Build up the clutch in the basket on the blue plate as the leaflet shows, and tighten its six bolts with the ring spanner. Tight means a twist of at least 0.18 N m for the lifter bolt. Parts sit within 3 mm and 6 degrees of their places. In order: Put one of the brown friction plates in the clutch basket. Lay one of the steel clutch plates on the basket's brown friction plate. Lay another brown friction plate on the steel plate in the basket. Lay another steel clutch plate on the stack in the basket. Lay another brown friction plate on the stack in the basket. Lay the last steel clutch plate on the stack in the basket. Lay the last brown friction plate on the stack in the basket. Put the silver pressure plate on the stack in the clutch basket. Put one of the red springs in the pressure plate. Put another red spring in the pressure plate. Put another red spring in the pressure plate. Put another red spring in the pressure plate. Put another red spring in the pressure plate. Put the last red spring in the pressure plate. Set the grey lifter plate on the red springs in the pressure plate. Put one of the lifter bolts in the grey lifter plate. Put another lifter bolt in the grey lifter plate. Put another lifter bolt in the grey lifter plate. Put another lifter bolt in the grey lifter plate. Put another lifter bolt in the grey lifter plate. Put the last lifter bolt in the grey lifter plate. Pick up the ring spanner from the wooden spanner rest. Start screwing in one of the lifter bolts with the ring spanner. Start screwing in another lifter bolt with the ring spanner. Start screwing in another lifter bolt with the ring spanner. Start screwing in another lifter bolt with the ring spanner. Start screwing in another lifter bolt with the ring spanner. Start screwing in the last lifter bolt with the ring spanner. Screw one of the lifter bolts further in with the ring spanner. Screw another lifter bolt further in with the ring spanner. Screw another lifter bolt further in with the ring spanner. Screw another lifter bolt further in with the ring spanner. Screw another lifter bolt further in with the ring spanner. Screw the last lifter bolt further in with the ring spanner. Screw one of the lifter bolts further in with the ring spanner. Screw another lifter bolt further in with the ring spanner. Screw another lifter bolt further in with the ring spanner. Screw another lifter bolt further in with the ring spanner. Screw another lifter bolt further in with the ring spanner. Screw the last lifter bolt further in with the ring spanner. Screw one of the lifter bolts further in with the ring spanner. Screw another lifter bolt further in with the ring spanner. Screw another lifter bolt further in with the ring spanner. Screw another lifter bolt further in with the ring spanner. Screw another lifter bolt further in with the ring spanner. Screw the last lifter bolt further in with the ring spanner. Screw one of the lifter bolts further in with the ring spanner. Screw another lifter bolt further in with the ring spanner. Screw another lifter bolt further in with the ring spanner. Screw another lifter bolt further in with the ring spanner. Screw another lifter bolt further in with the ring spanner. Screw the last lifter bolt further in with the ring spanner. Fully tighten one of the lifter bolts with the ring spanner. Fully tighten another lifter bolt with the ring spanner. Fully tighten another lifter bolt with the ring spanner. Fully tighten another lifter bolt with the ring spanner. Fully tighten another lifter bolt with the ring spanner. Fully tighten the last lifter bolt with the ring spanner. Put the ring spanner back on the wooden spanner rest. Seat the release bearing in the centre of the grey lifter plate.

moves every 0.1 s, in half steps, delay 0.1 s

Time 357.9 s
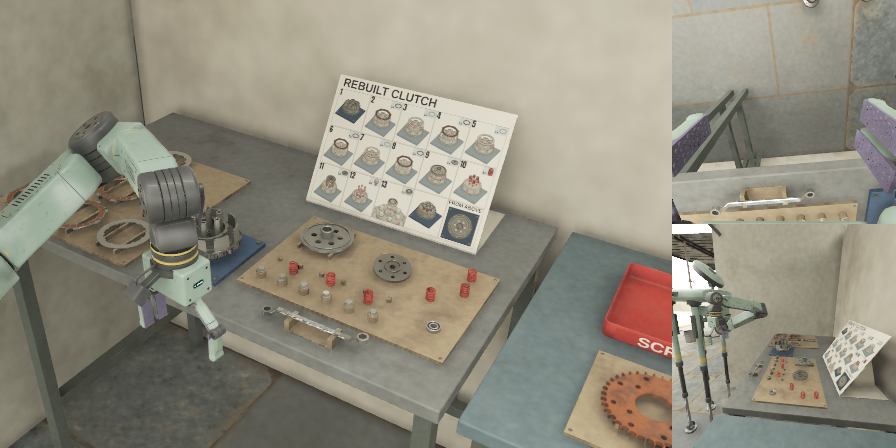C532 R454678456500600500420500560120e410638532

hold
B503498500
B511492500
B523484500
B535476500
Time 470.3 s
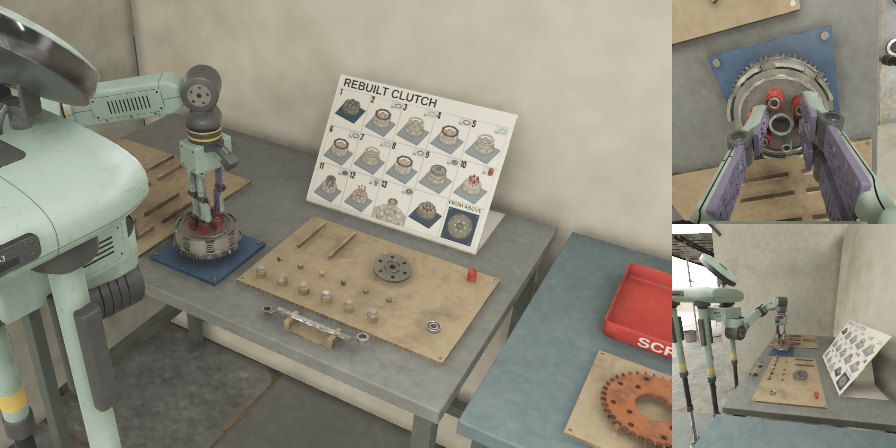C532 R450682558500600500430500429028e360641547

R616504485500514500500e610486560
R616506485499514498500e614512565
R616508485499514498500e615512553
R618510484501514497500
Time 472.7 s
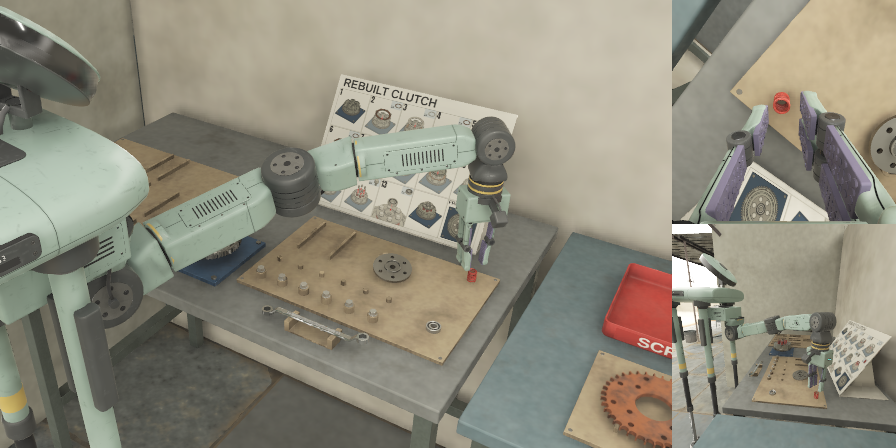C532 R577697542500600500403500476028e489652529

hold
hold
hold
R501508502
R501520502
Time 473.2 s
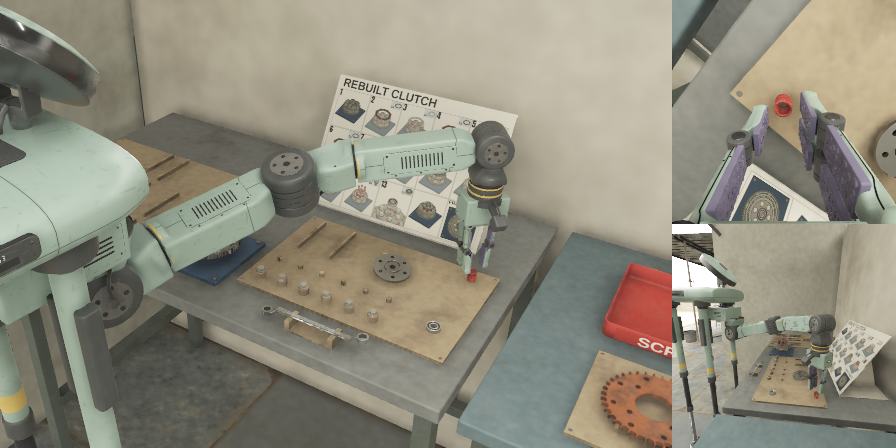C532 R577698542500600500403500476028e489652530

R499524503
R500520500
R500510500
R500504500
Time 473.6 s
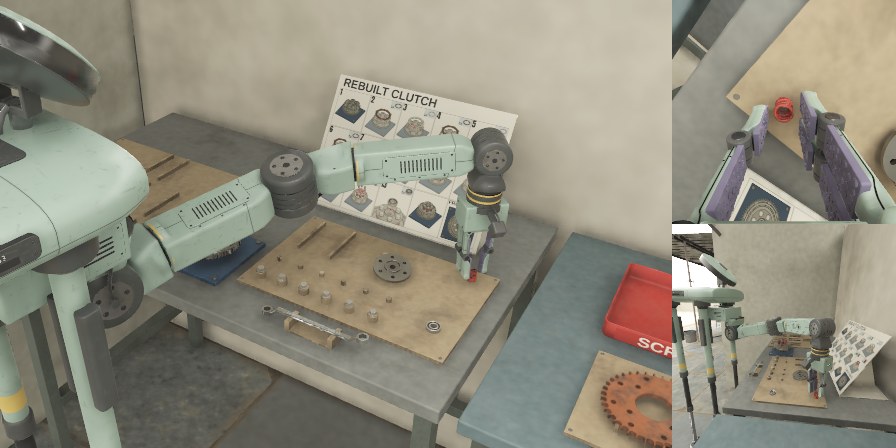C532 R578702542500600500403500476028e489654532

hold
R500500500498500501484
hold
hold
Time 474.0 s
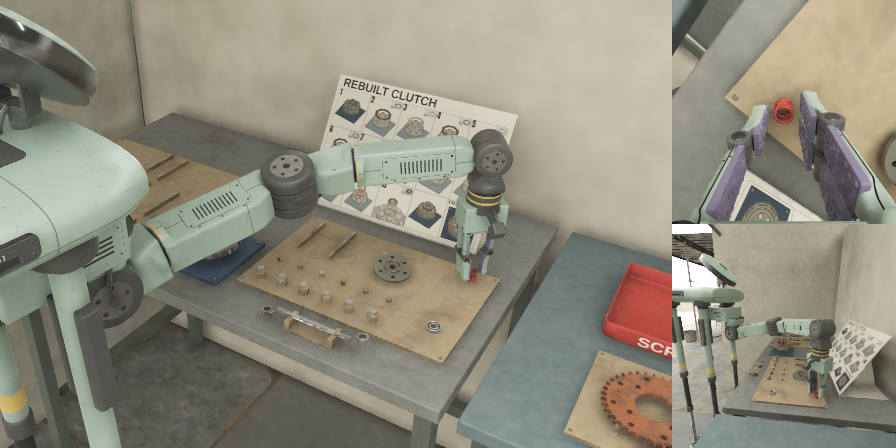C532 R578702542500600500403500476025e489654531

hold
hold
hold
hold
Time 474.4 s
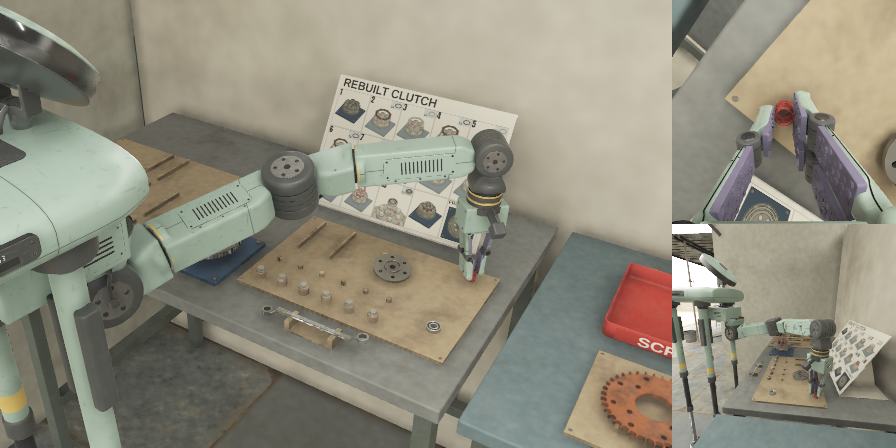C532 R578702542500600500403500476016e489654531

R500500500500500500495
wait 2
R500490500
R500474500
R494454501
R485438501502502499500
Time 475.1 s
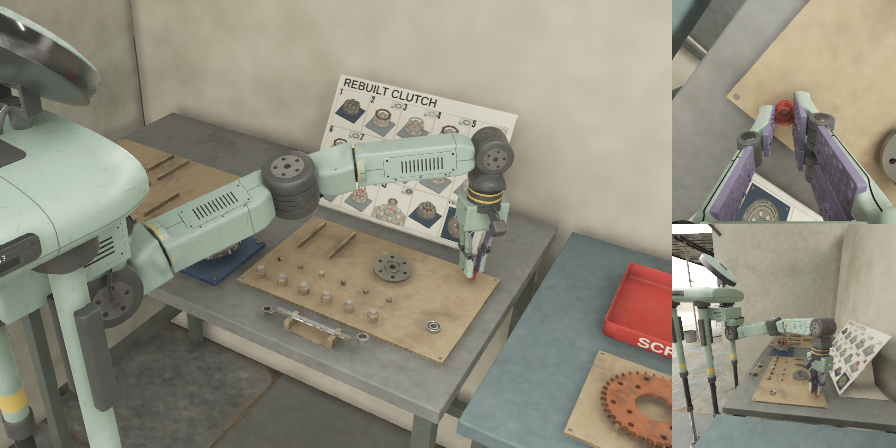C532 R578700542500600500403500476016e489653530

R463438508502504499500
R435458513500508500500
R408480518498512501500
R393488519498514501500
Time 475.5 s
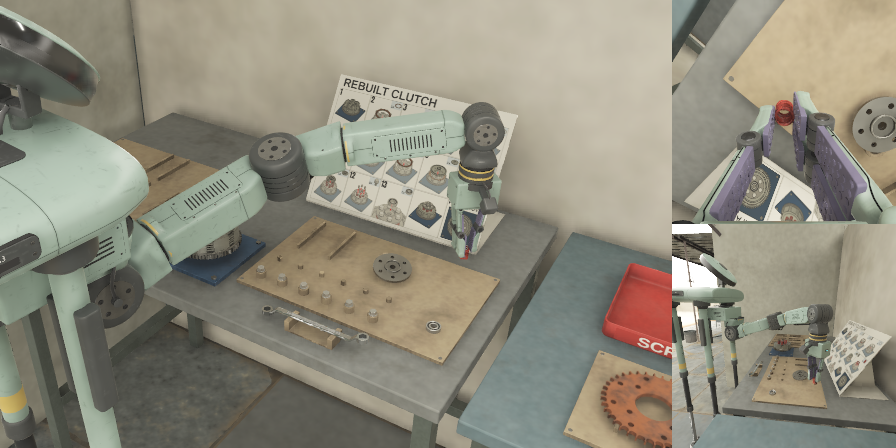C532 R570689543501600501402501479016e482646537

R384488519496516502500
R382488520496516502500
R382490520499516503500
R380488521499514503500
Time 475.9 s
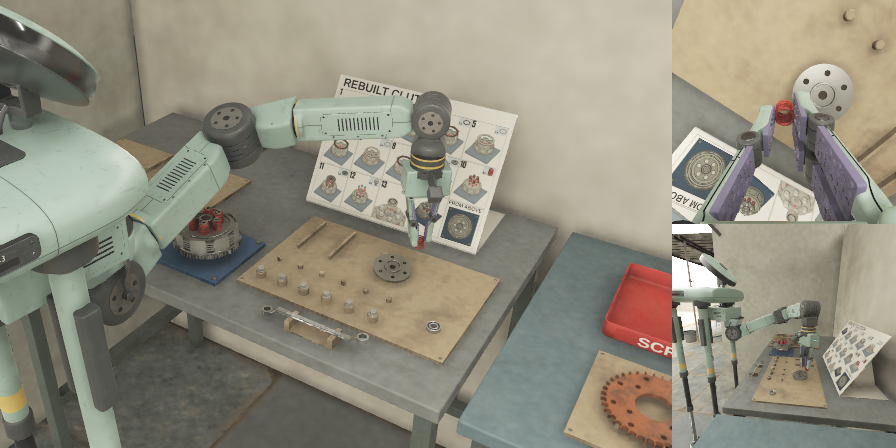C532 R548687547501600500401501490016e459641555

R383488517499514503500
R384488519499516503500
R382490520499516503500
R383488522496516502500e387496516
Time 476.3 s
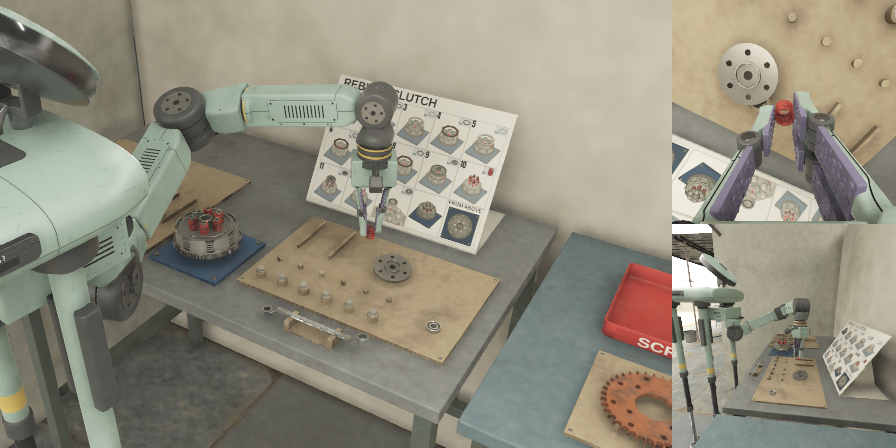C532 R524684551501600501400501501016e435638564

R380488521496516502500
R382488520498516501500
R382490520499516503500
R380490521499516503500
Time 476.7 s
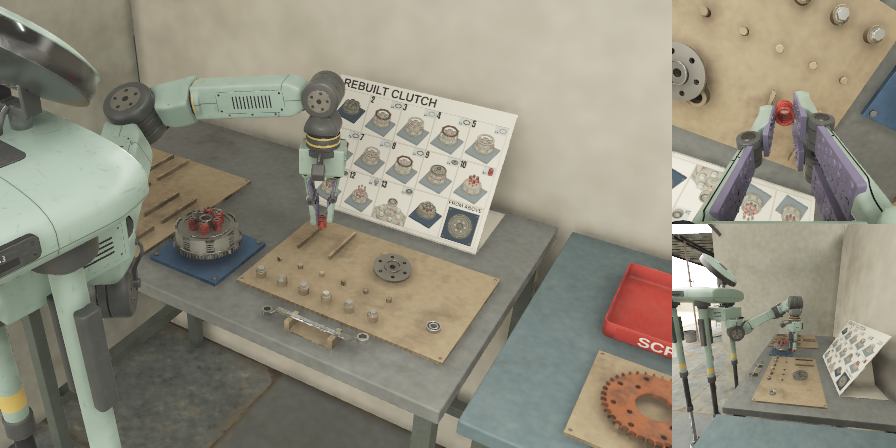C532 R500682555501600500401501512016e411639566

R384488519499514503500
R382488520498514501500
R385488521498516501500
R385490521499516503500e392504457
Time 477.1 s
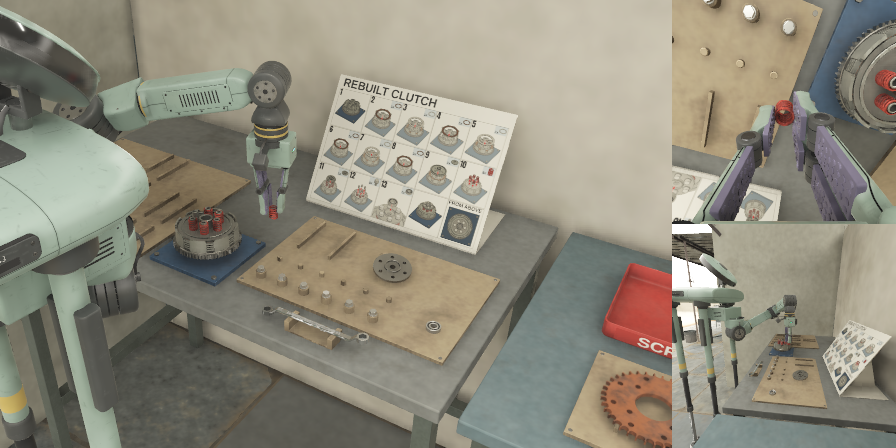C532 R476679559501600500402501522016e388643563

R385492521499514503500e392494443
R390494518499512503500e397484431
R401498517498510501500e412498437
R413498515500508500500e431506448
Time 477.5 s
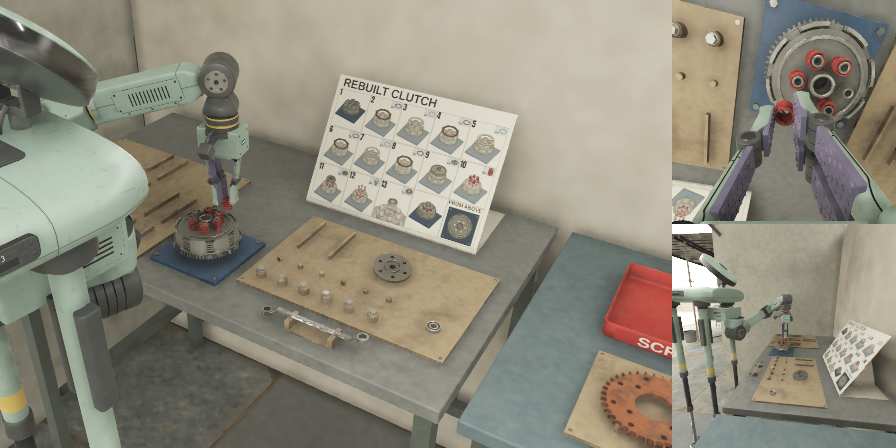C532 R453678563500600500405500532016e367643553

R438502511500506500500e451502458
R463510508e468490465
R483512502e486486478
hold
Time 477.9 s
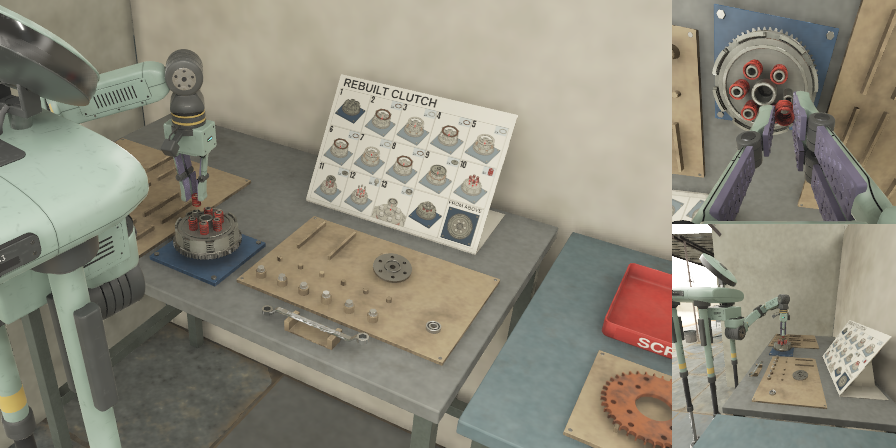C532 R439678566501600500407501536016e355643543

hold
hold
R500508500
R500518500
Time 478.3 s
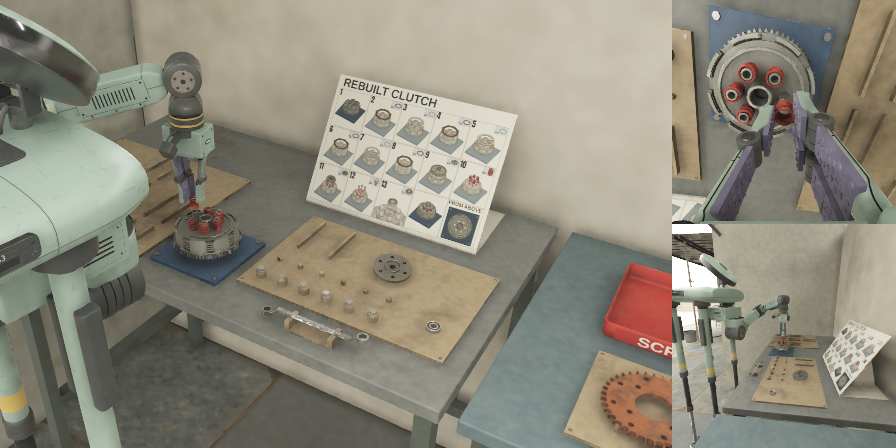C532 R438679566500600500407500536016e354642542

R500528500
R500530500
R500528500
R500520500
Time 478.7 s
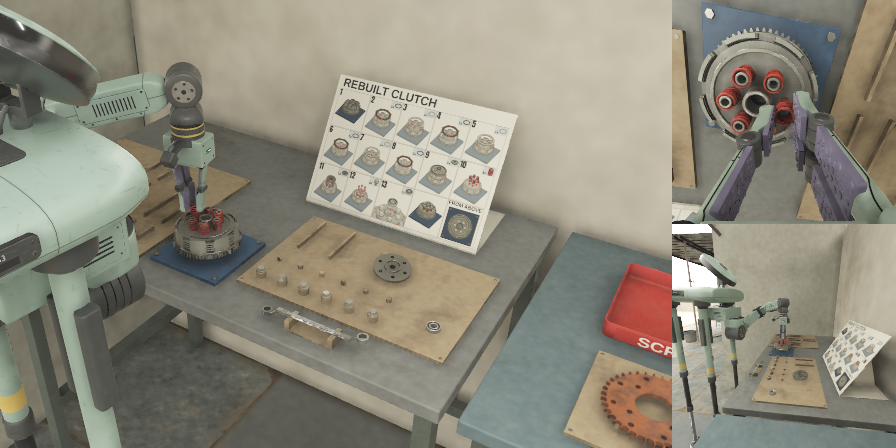C532 R438685566500600500407500536016e353646543

R500512500
hold
hold
hold
R500500500500500500510
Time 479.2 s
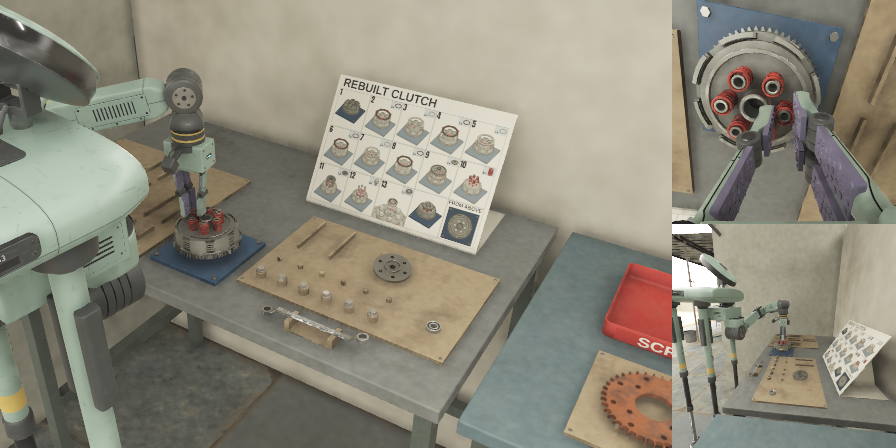C532 R438687566500600500407500536016e353646543

R500500500500500500507
hold
hold
R500492500
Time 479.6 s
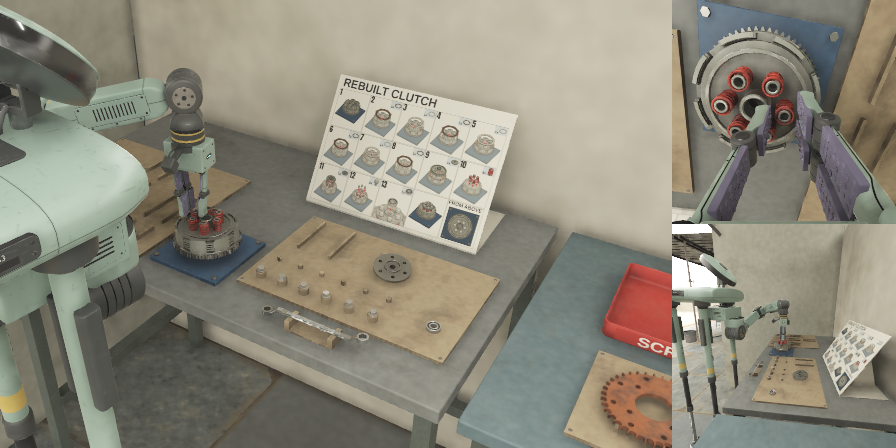C532 R438687566500600500407500536023e353646543

R500478500
R514472497500498500540
R537480492500496500540
R565488487500492500540e549462526
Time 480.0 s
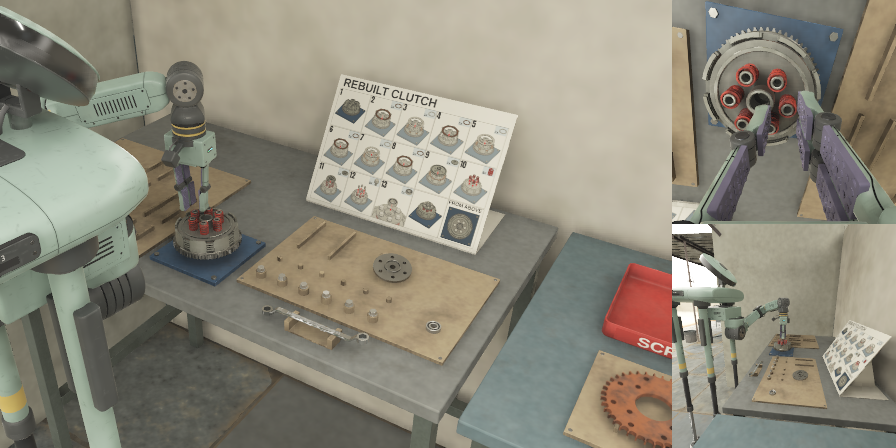C532 R440683566500600500406500535026e354645543

R589496481500488500540e572454535
R607500476500486500540e588458545
R612500476500484500540e600486559
R613502475502484499538e604498559
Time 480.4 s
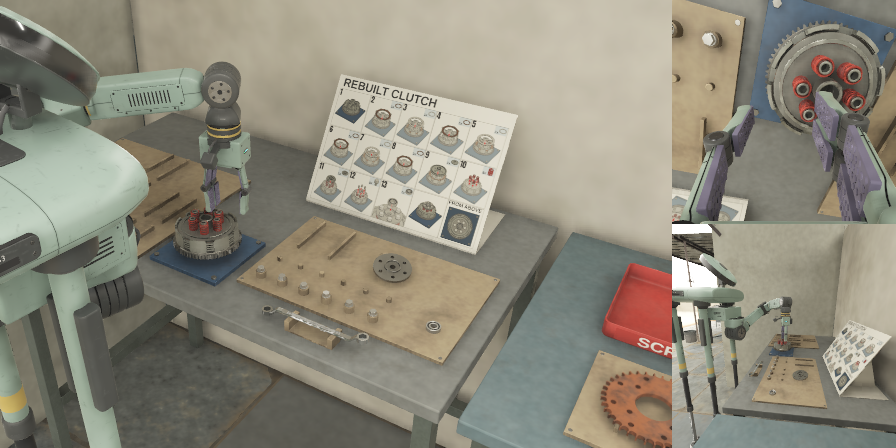C532 R459682562500600500404500527059e368637550

R613508475504482500500e610510556
R613512475506482499500e614508547
R612516476506480499500e616516542
R614518477509480500500e620506528
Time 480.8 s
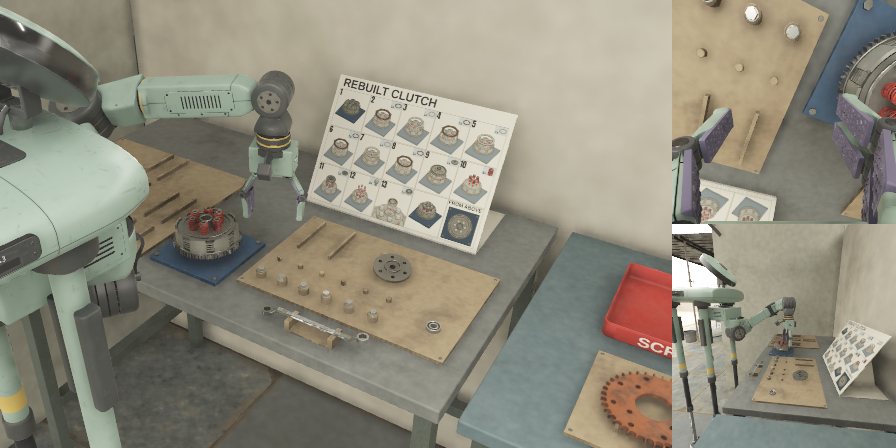C532 R482684557499600503401498514092e391637562

R612520478509478500500e619496513
R612518478509480500500e620510510
R612518476508480498500e621514503
R612520476510480497500e619508491
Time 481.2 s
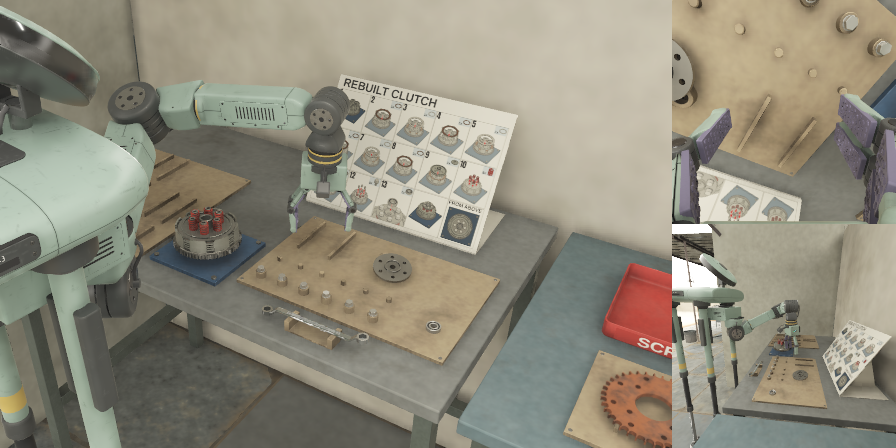C532 R506687552497600508400497499092e417638566

R612518478510478497500e612498478
R611518479510480497500
R604518480510482497500
R584526484508484498500
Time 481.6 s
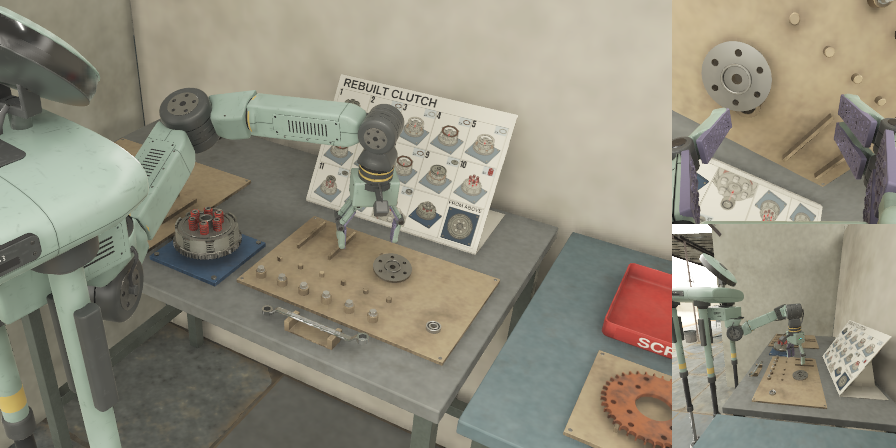C532 R531692546496599514401498483092e446639560

R557538489505490497500
R532542497504494498500
R513534500
R503518501
